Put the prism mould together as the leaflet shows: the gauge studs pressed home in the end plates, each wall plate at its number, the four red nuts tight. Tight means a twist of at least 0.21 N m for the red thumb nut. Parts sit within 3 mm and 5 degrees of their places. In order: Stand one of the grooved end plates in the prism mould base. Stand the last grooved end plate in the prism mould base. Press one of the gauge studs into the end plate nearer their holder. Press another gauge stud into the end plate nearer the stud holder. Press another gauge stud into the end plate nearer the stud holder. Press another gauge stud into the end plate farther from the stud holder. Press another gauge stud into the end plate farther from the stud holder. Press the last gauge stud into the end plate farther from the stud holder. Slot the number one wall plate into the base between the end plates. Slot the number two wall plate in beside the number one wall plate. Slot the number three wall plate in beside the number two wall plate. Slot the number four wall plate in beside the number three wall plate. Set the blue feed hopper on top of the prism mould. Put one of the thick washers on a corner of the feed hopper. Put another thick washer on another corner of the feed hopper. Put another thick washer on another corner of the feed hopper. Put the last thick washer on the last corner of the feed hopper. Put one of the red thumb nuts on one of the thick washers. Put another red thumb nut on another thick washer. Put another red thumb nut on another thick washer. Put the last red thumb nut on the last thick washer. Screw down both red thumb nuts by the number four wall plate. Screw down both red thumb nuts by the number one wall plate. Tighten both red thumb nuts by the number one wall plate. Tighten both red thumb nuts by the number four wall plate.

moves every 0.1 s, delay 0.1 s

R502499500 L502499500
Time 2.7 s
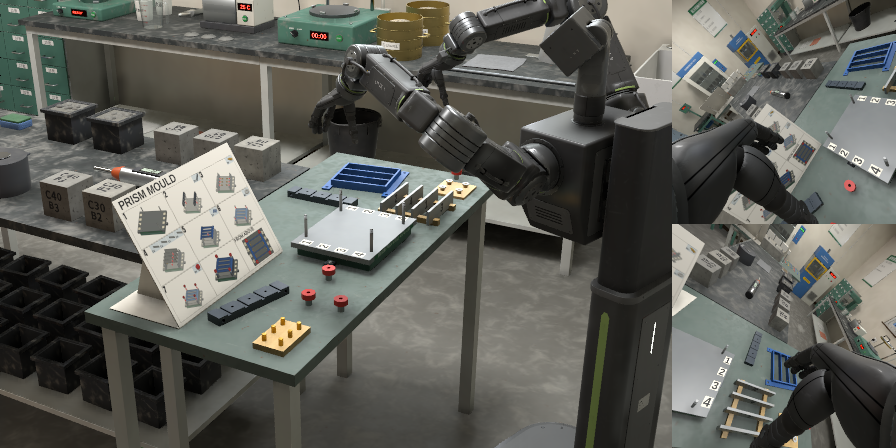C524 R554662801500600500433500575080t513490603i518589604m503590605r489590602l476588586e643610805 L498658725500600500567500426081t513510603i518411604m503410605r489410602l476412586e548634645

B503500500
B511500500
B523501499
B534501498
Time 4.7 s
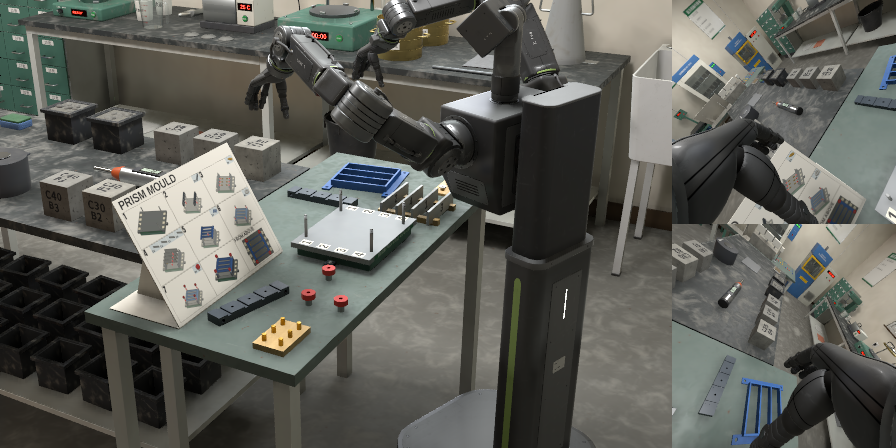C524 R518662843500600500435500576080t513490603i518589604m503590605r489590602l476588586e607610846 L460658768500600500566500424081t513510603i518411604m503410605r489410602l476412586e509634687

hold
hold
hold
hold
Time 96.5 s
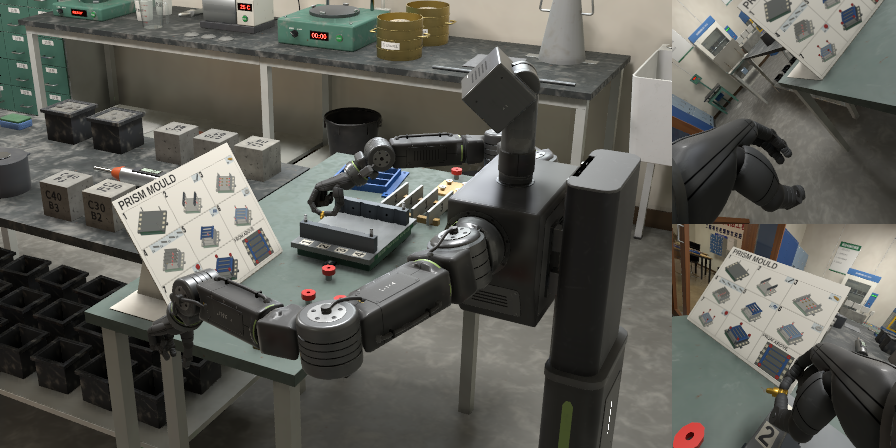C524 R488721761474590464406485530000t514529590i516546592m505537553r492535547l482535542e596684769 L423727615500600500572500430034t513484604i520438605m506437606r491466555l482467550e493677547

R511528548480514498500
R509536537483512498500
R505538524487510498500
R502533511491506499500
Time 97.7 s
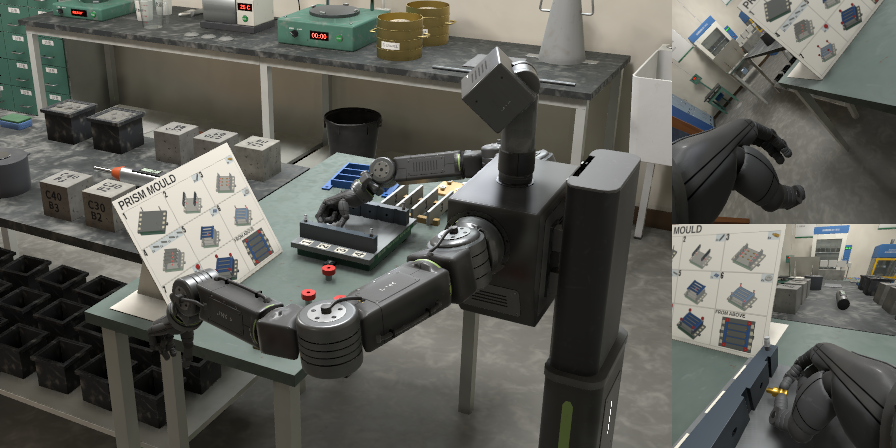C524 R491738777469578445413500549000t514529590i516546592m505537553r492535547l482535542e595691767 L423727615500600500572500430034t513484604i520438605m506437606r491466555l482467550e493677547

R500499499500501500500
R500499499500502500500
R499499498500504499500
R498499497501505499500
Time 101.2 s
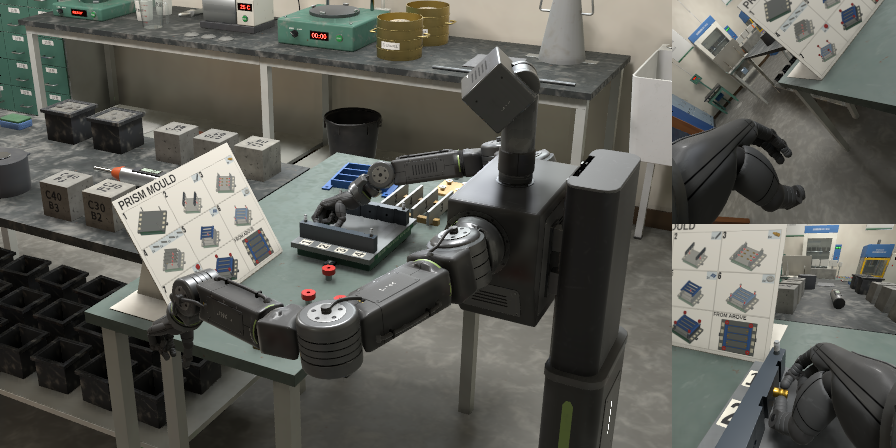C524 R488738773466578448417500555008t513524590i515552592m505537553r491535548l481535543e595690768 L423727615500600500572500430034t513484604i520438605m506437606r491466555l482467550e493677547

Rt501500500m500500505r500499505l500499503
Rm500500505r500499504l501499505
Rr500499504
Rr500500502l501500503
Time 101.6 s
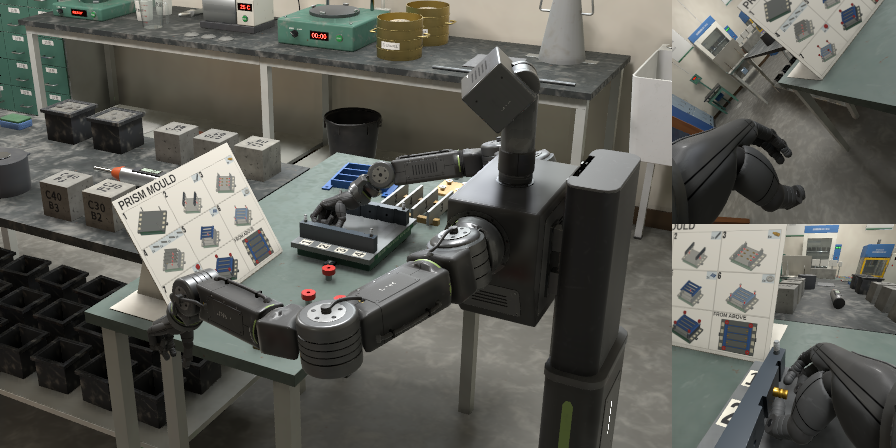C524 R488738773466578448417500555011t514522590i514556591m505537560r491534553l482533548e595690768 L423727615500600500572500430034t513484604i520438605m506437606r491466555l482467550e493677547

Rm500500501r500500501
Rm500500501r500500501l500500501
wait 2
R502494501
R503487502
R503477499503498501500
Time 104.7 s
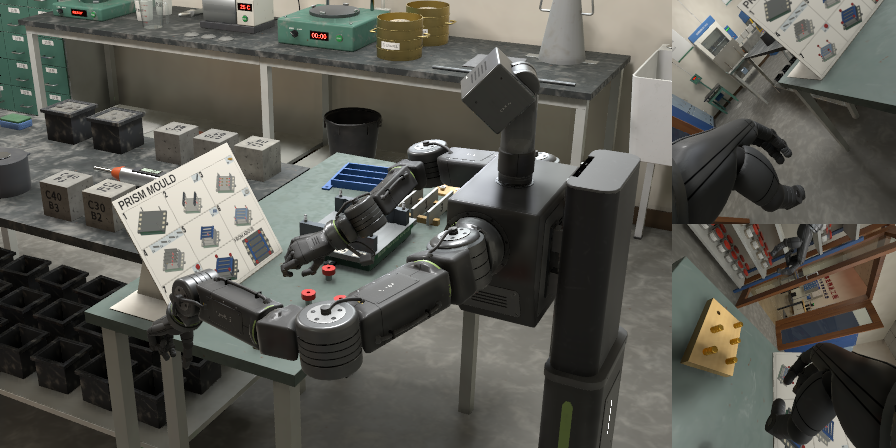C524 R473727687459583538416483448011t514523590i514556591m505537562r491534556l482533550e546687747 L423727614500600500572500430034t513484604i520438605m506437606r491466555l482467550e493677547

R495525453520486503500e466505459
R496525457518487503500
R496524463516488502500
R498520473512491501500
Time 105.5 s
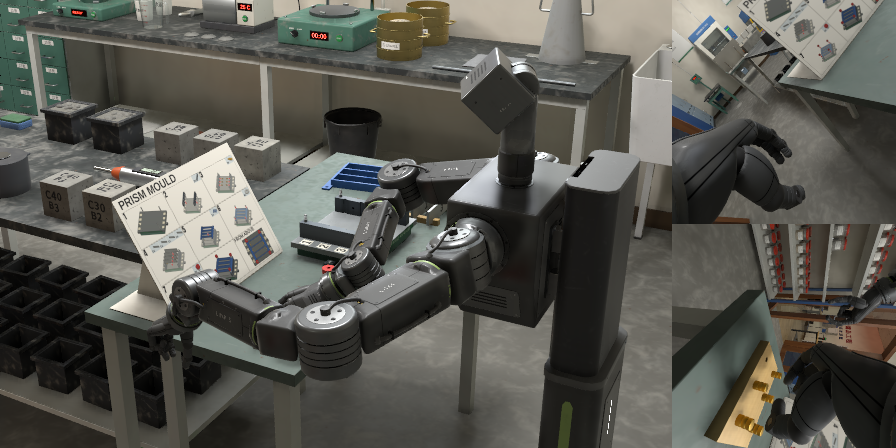C524 R470740667447567552430500428011t514523590i514556591m505537562r491534556l482533550e534690730 L423727614500600500572500430034t513484604i520438605m506437606r491466555l482467550e493677547

R501500500500500500500
hold
hold
R502506501
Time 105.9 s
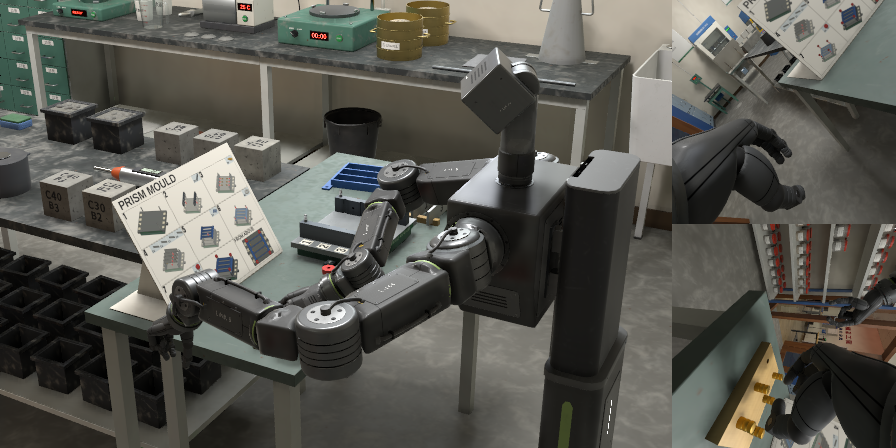C524 R470741667447567552430500428011t514523590i514556591m505537562r491534556l482533550e533691730 L423727614500600500572500430034t513484604i520438605m506437606r491466555l482467550e493677547

R502512501
R502515501
R502513501t500503500i500498500
R502509500t500505500i500495500
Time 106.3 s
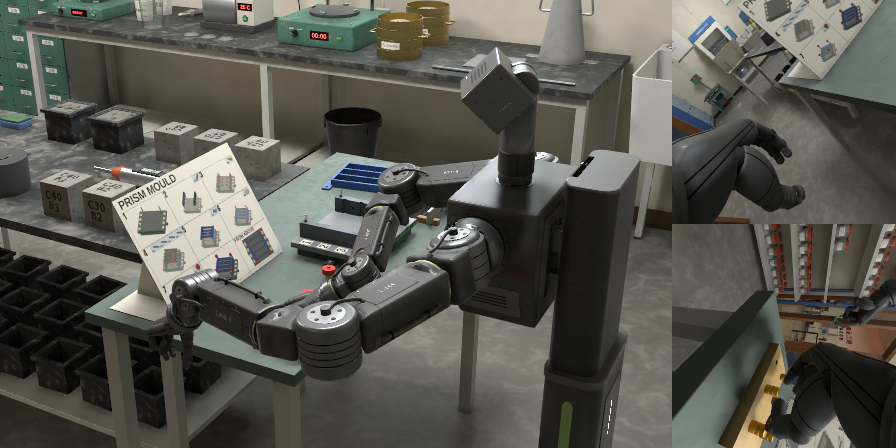C524 R470745667447567552430500428010t514523590i514556591m505537562r491534556l482533550e534693729 L423727614500600500572500430034t513484604i520438605m506437606r491466555l482467550e493677547

hold
R501502500i500495500
Ri501495500
Rt500501500i501495500
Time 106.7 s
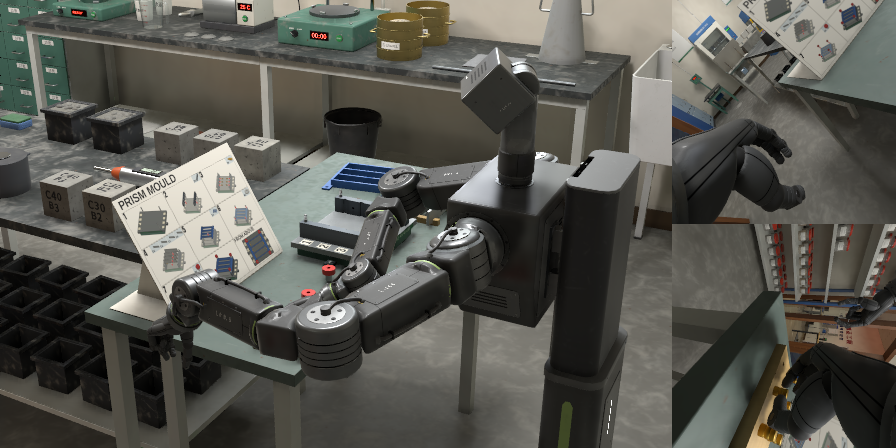C524 R470746667447567552430500428003t514528590i515550592m505537562r491534556l482533550e534694729 L423727614500600500572500430034t513484604i520438605m506437606r491466555l482467550e493677547

Rt500502500i501495500
Rt500499500i500499500
Rt500502498i500498498m500500499r500500499l500500499
Rt501505497i501495497m500500497r500500497l500500498
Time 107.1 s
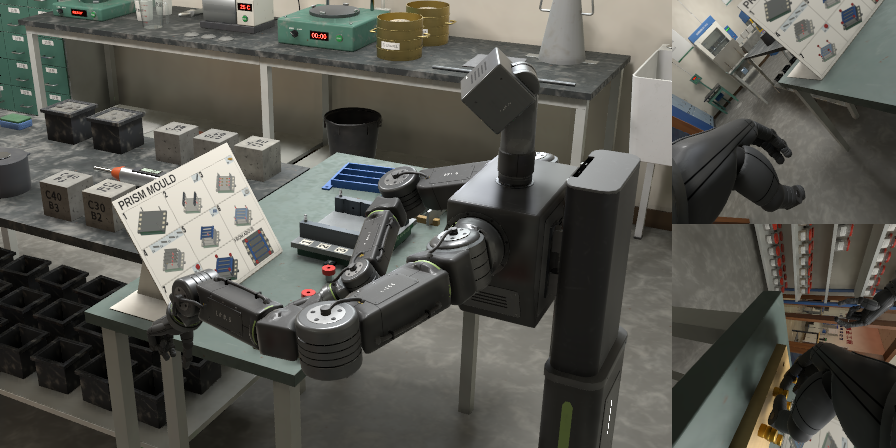C524 R470746667447567552430500428002t514527590i516547592m505537562r491534556l482533550e534694729 L423727614500600500572500430034t513484604i520438605m506437606r491466555l482467550e493677547

Rt501507496i501494496l501500498
R501498501t501509495i501492495m500500497l501500498
R502496501t501510496i501492495m500500497r500500498l501501498
R502490501500501500500t501511495i502490494r500500498
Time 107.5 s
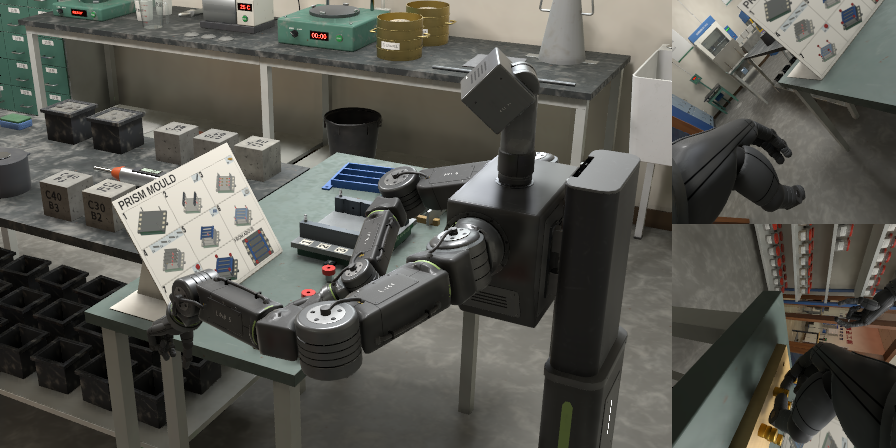C524 R470746667447567552430500428000t514529589i516546591m505537558r491534553l483533547e534694729 L423727614500600500572500430034t513484604i520438605m506437606r491466555l482467550e493677547

R502483501m500500497r500500498l500500498e497488501
R502473504497502499500i502489494r500500498l500500498e499483506
R503463509493504499500t501509496i501491495m500500498r500500498e503480514
R505456515488507498500t501506498i500494497m500500498r500501498l500500498e508481520
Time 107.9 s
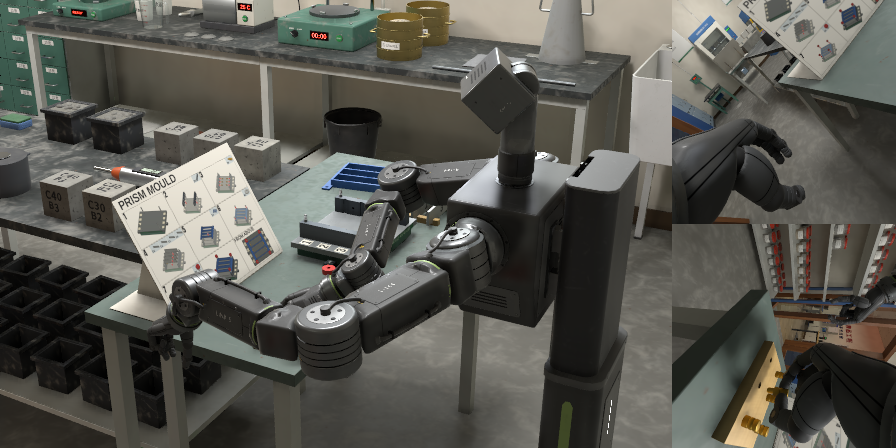C524 R470740667448568551429499429000t514529590i517546591m505537556r492534550l482534545e534691730 L423727614500600500572500430034t513484604i520438605m506437606r491466555l482467550e493677547

R506452522484511498500t501505498i500495497m500500498r500501498l500501498e513482526
R508455530482513498500t501506497i501494497m500501498e519485531
R511463537480514497500t501507496i501493496r500501499e525490534
R513475544479514497500t502509496i502492496r500501499e534497540
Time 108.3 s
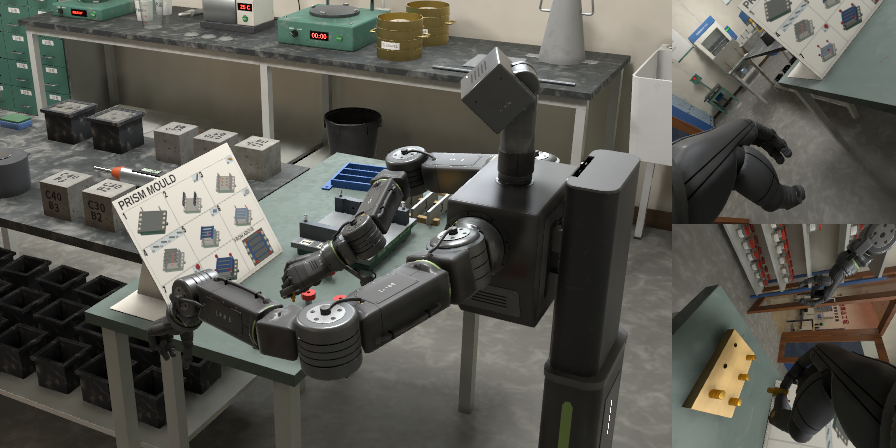C524 R473724676456579543420488441000t514529590i516546591m505538553r492535548l482535543e540684741 L423727614500600500572500430034t513484604i520438605m506437606r491466555l482467550e493677547

R515485551479514497500i502491495l500501500e541502541
R517493556479514497500t502511495i502490494r500501499e548506541
R518497558479514497500t501512494i500489493e552507538
R518498559479514497500t502513494i500488493e555505535
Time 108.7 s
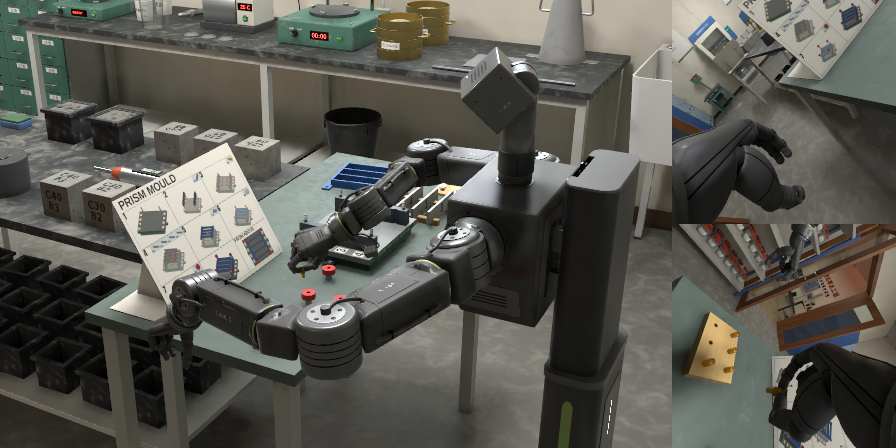C524 R478721693465590528411478459000t514529590i516546592m505538553r492536547l482535543e555685755 L423727615500600500572500430034t513484604i520438605m506437606r491466555l482467550e493677547

R518498559479514497500e556502531
R518499559479514497500e557500527
R518499559479514497500e557498523
R518499559479514497500e554495518
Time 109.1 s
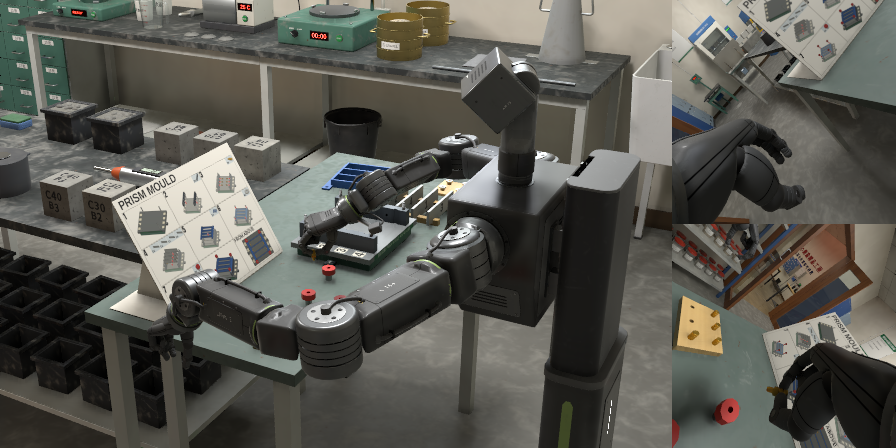C524 R484721712472595510406474479000t515530591i516546592m505538553r492536547l482535543e574686765 L423727614500600500572500430034t513484604i520438605m506437606r491466555l482467550e493677547

R518499559479514497500
R518499559479514497500
R518499559479514497500 L501499500
R518499559479515497500
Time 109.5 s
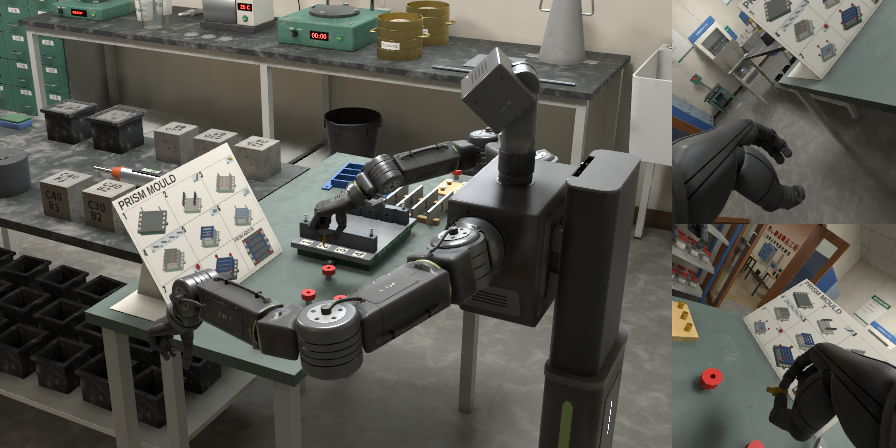C524 R489721729475597493403475498000t515530591i516546592m505538553r492536547l482535543e587684768 L423727615500600500572500430034t513484604i520438605m506437606r491466555l482467550e493677547

R518500559479515497500
R518500559479515498500
R519500559479514498500
R519503558479514498500
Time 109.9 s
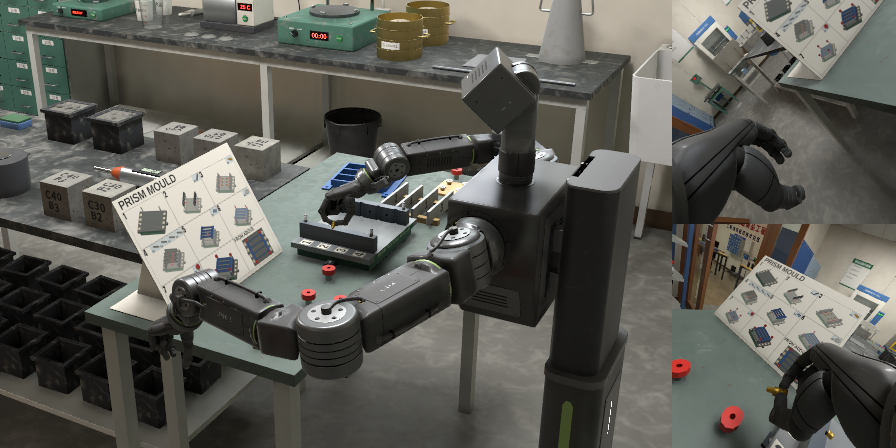C524 R495721750475592471404481523000t515530591i516546592m505538553r492536547l482535543e603682769 L423727615500600500572500430034t513484604i520438605m506437606r491466555l482467550e493677547

R518507555479514497500
R516516549479514497500
R514527542480514497500
R510534532483512498500e499509499
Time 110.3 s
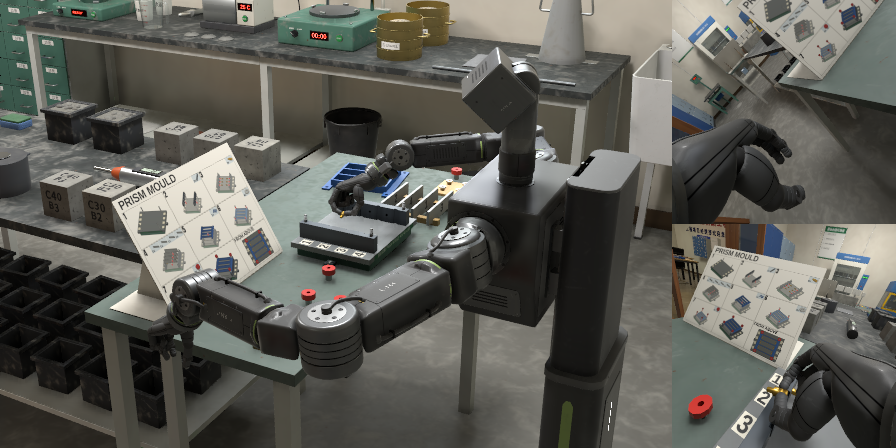C524 R501725767472584454409492541000t515530591i516546592m505538553r492536547l482535543e608683769 L423727615500600500572500430034t513484604i520438605m506437606r491466555l482467550e493677547

R506536521487509498500e495510499
R502532510491506499500
R500524501
R499514497
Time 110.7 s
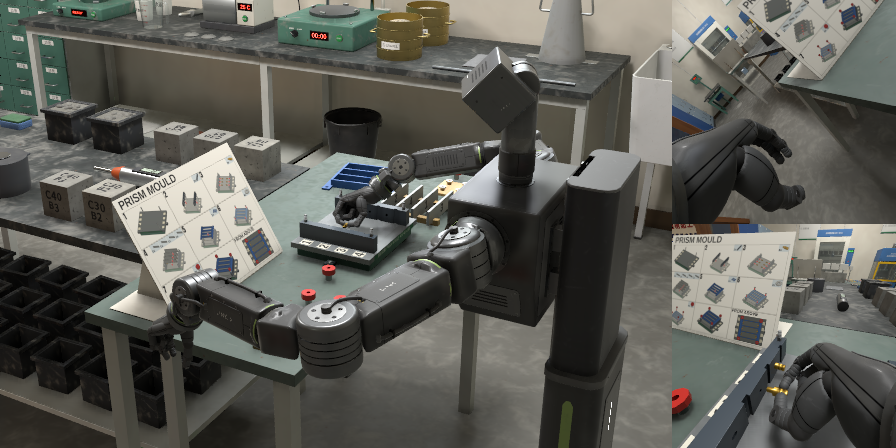C524 R502736771469578445413500549000t515530591i516546592m505538553r492536547l482535543e607686768 L423727615500600500572500430034t513484604i520438605m506437606r491466555l482467550e493677547

R499506497500501500500
R500502498
hold
hold
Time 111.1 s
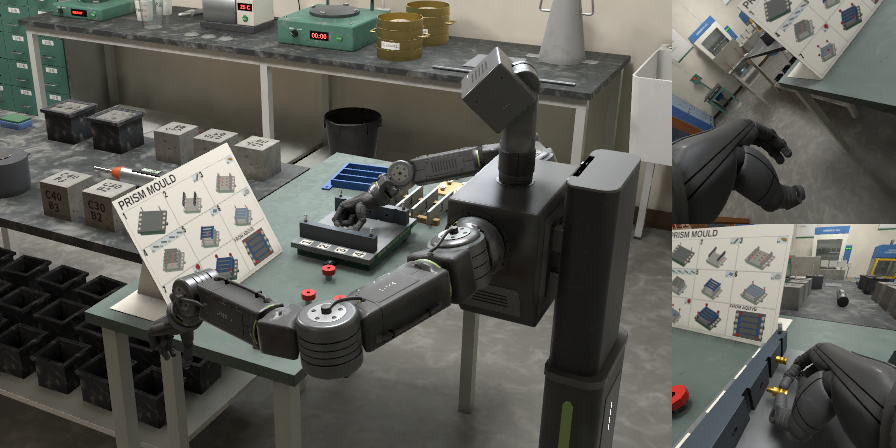C524 R501738771469578446413500549000t515530591i516546592m505538553r492536547l482535543e606687768 L423727615500600500572500430034t513484604i520438605m506437606r491466555l482467550e493677547

R501499499501501499500
R500499499502501499500
R500499498504503498500
R499498497505504497500
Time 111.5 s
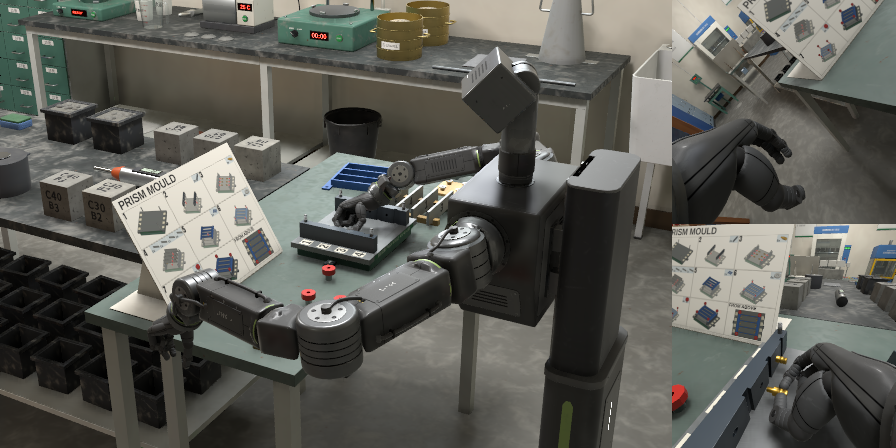C524 R501738771469579448414500551000t515530591i516546592m505538553r492536547l482535543e606686768 L423727615500600500572500430034t513484604i520438605m506437606r491466555l482467550e493677547

R499498496506505497500
R498498496506504497500
R498499496504503498500
R498498496503502499500
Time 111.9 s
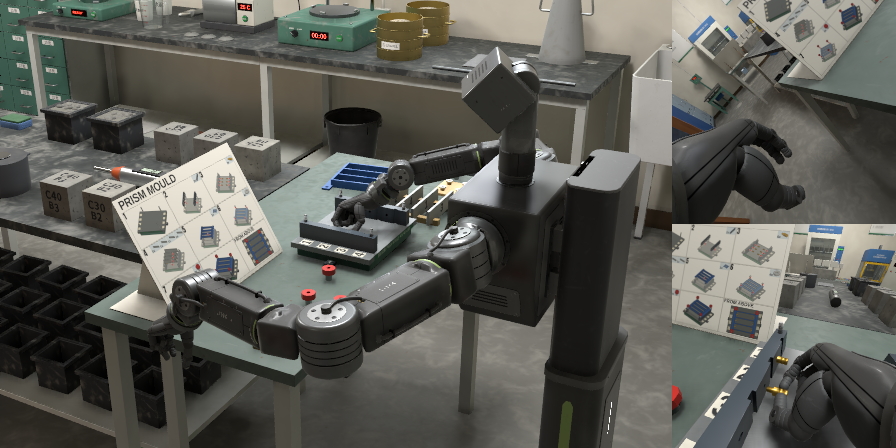C524 R500738770470583454416499555000t515529591i516546592m505538553r492536547l482535543e606684769 L423727615500600500572500430034t513484604i520438605m506437606r491466555l482467550e493677547

R499499496
R499499497
R499500497t503510494i502489493
Rt502509495i501491494
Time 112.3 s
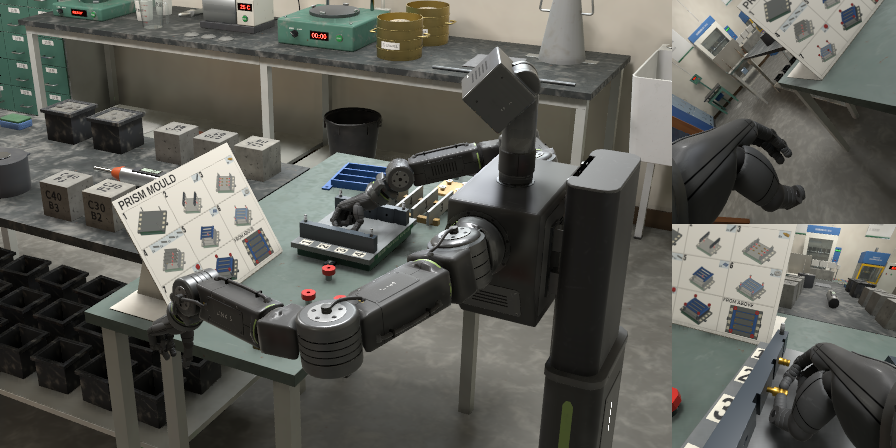C524 R500738769469584456417499556000t514529591i516546592m505538553r492536547l482535543e606684769 L423727615500600500572500430034t513484604i520438605m506437606r491466555l482467550e493677547

Rt503511494i502490493
Rt503512494i502489493
R500499497i502488492
Rt503513493
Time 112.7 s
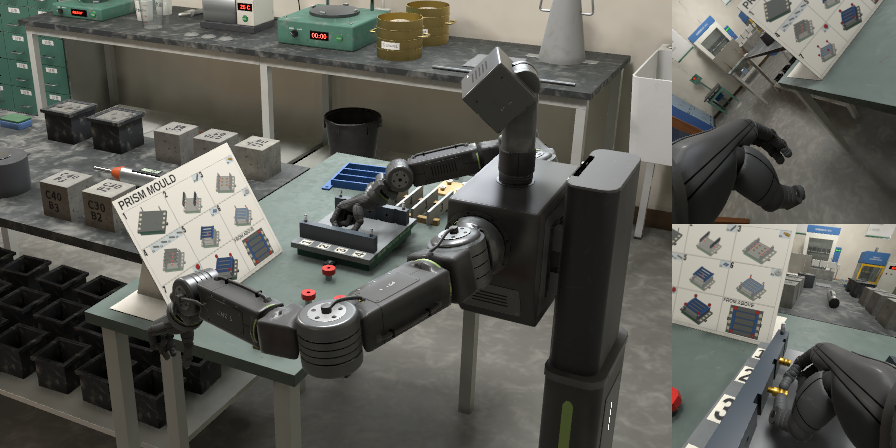C524 R500738769469584456417499556000t515529591i516546592m505538553r492536547l482535543e606684769 L423727615500600500572500430034t513484604i520438605m506437606r491466555l482467550e493677547

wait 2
Rt504518489i504484488
Rt504521486i505481485
Rt504522486i505481484
R499499497
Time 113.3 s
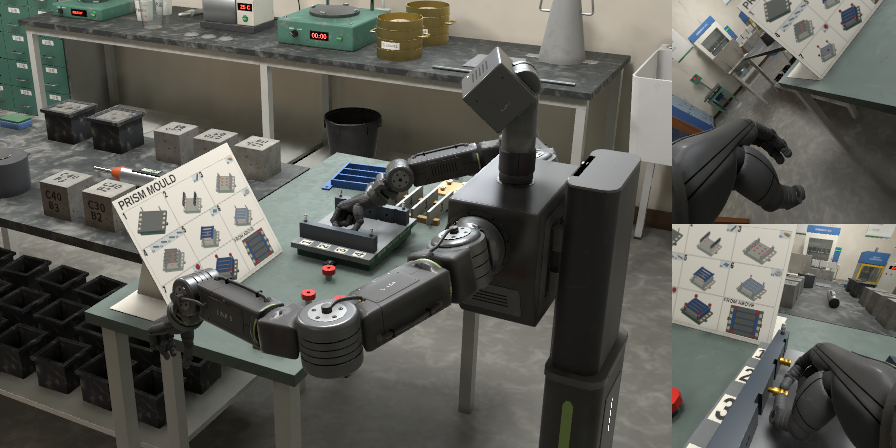C524 R500738769469584456417499556000t514529591i516546592m505538553r492536547l482535543e606684769 L423727615500600500572500430034t513484604i520438605m506437606r491466555l482467550e493677547

R499499495i505480484
R498499494
R497499492
R497499491
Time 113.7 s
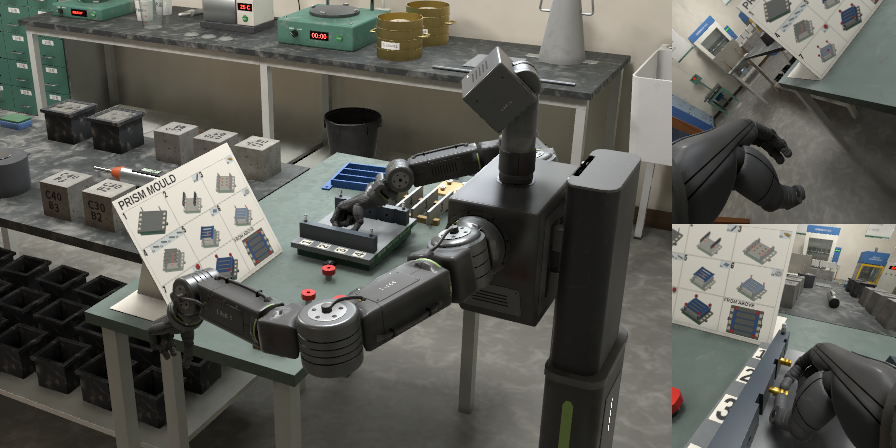C524 R500738768469584456417499556000t514530591i515546592m505538553r492536547l482535543e606684769 L423727615500600500572500430034t513484604i520438605m506437606r491466555l482467550e493677547

R497499491
hold
hold
R499499495
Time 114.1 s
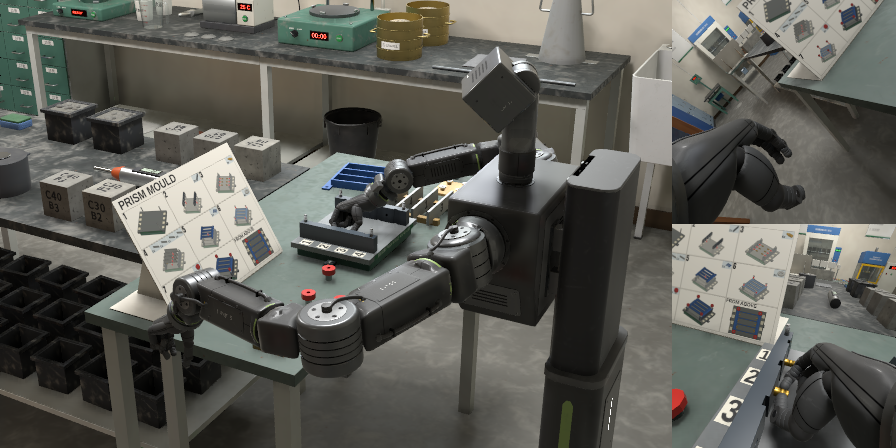C524 R499738767469584456417499556000t514530591i515546593m505538553r492536547l482535543e605684769 L423727615500600500572500430034t513484604i520438605m506437606r491466555l482467550e493677547

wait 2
R499499496
R500499498
R501499499
R502499500t504516490i504484488
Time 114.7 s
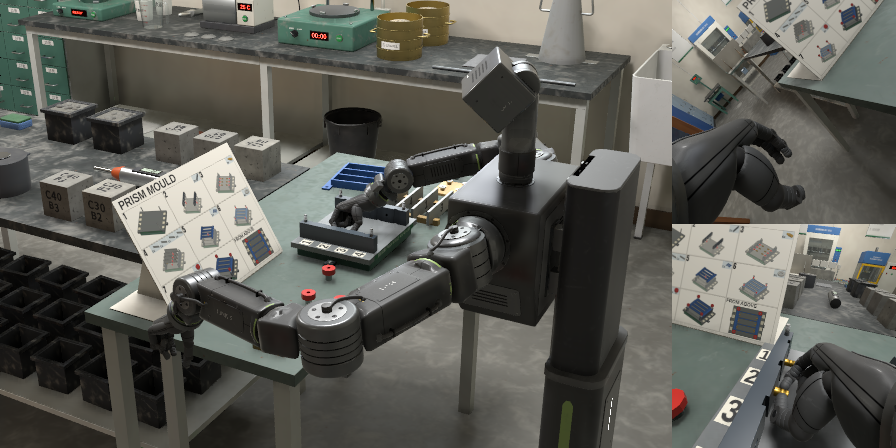C524 R499738767469584455417499556000t514530591i515546593m505538553r492536547l482535543e605684769 L423727615500600500572500430034t513484604i520438605m506437606r491466555l482467550e493677547

Rt501506497i501494496
Rt500499500i500501500
R501499500t500498500
Rt500498500i500502500
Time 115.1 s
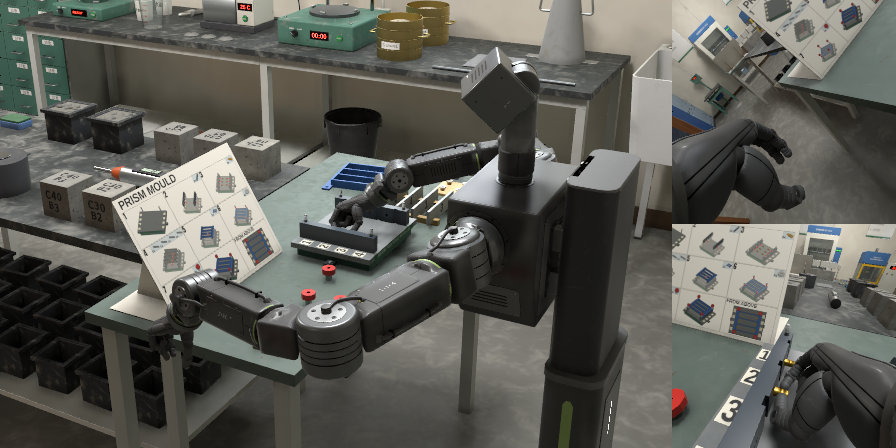C524 R499737767469584456417499555002t514528591i515548593m505538553r492536547l482535543e605684769 L423727614500600500572500430034t513484604i520438605m506437606r491466555l482467550e493677547

Rt500497500i500502500
Rt500495500i499507499m500500501r500499501l500499501
Rt500494500i499508499m500499505r500498503l500500502
Rt500497500i499506499m500498506r500498505l500499503
Ri500502500m500499506l501498505
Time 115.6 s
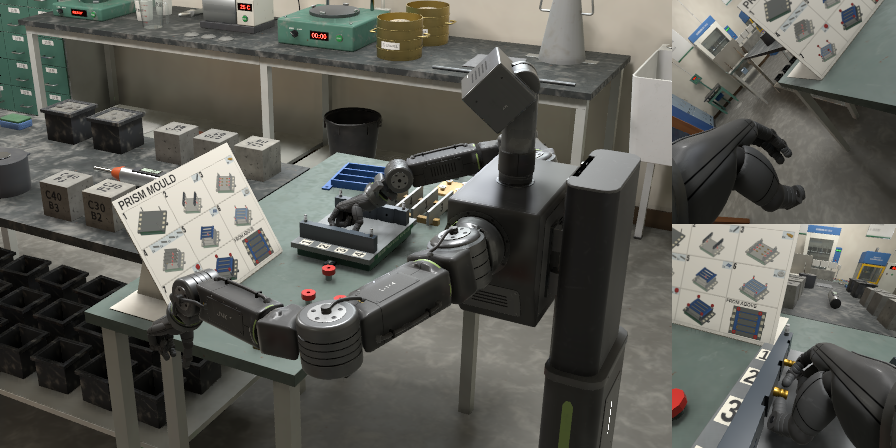C524 R499737768469584456417499555010t514523591i514555592m505537556r492534549l481535544e605684769 L423727615500600500572500430034t513484604i520438605m506437606r491466555l482467550e493677547

Rm500500505
Rt501500500r500500502l500500502
Rl500500502
Rr500500502
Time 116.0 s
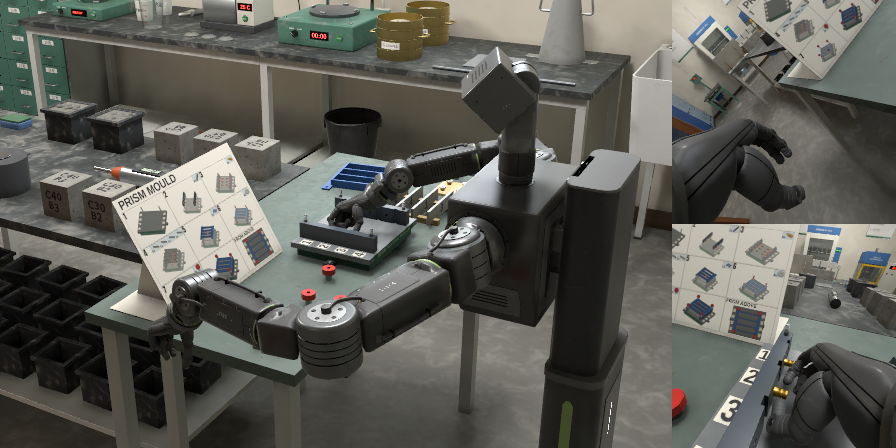C524 R499737768469584456417499555011t514523591i515556592m505536562r492534553l482533549e605684769 L423727615500600500572500430034t513484604i520438605m506437606r491466555l482467550e493677547

Rr500500502
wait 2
R502494501
R503488501
R503479499502498500500
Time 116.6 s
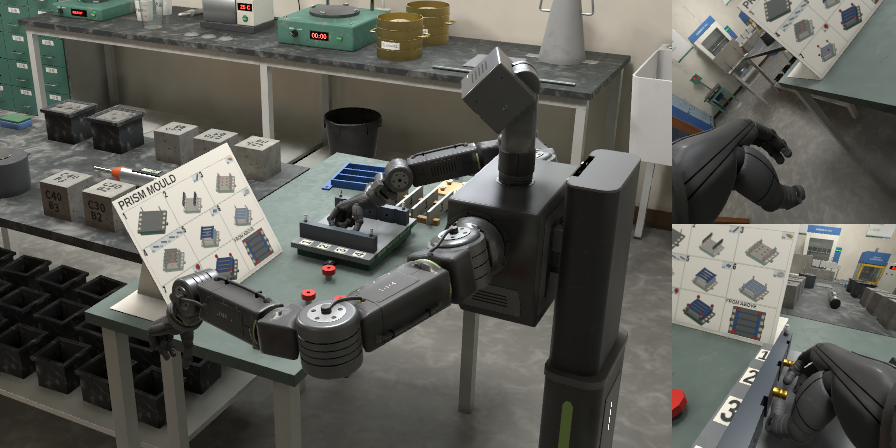C524 R499736768470584456417499556011t515523591i515556592m505536562r492534555l482533550e606684769 L423727615500600500572500430034t513484604i520438605m506437606r491466555l482467550e493677547

R501471494505496500500
R498467485510492501500
R495468476514490501500e497488502
R492473467517487502500
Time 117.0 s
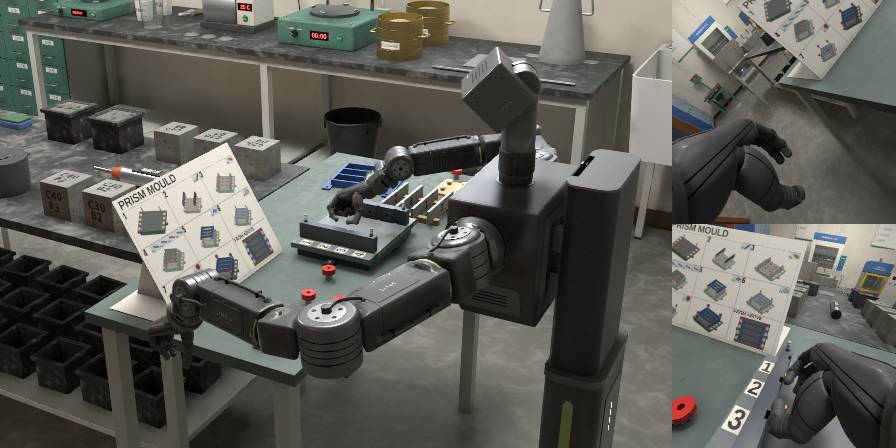C524 R499727764472588462413494549011t515523591i515556592m505536562r492534555l482533550e607681769 L423727615500600500572500430034t513484604i520438605m506437606r491466555l482467550e493677547

R490479461518486502500
R489486457519485502500
R488492454519485502500
R488497452519485502500
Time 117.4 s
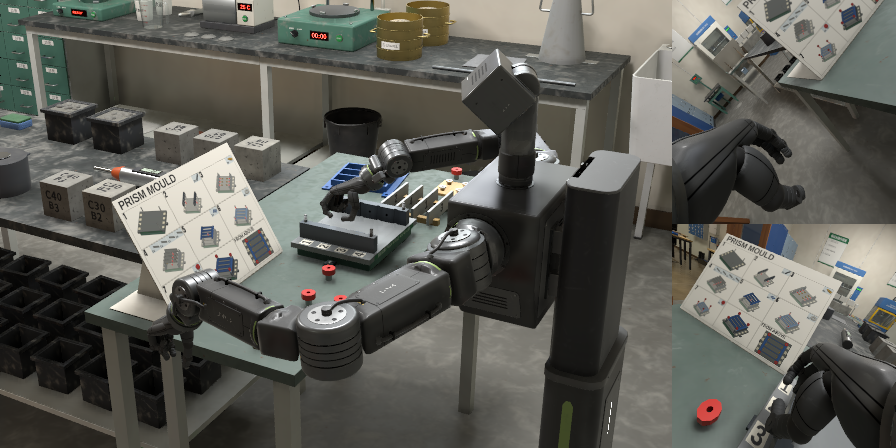C524 R495722751475594477407483532011t515523591i515556592m505536562r492534555l482533550e602680770 L423727615500600500572500430034t513484604i520438605m506437606r491466555l482467550e493678547

R488498451519485503500
R488499451520485503500
R488499451520485502500
R489499451520485502500
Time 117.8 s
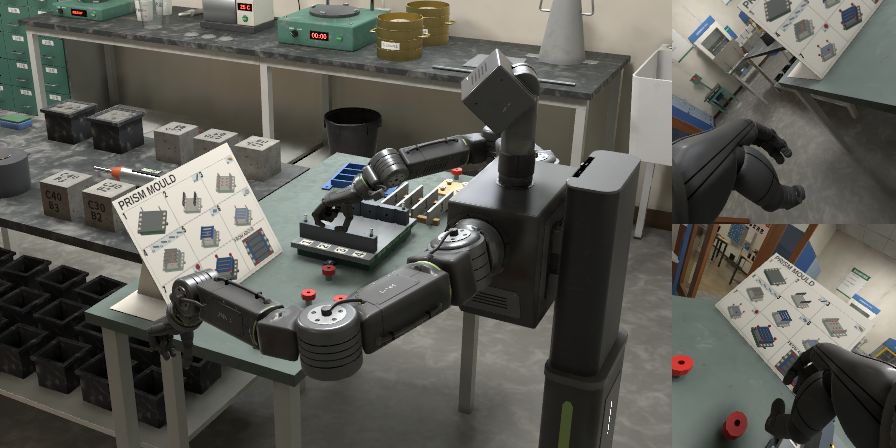C524 R491721736475597495404476511011t515523591i515556592m505536562r492534555l482533550e592681769 L423727615500600500572500430034t513484604i520438605m506437606r491466555l482467550e493678547

R489499451519484502500
R489500451519484502500
R489500451519485502500e457501489
R489500451520485502500e454498486
